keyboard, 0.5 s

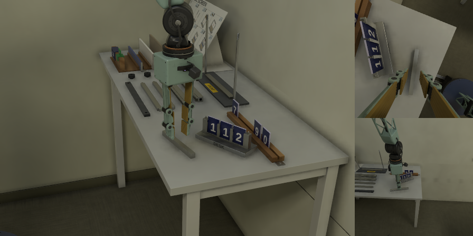R 5 623 1211, 0 100 0, -86 0 -51, 40. Camera 1485, 0 44 90, 100 0 0

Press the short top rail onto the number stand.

> d1 f31 w1
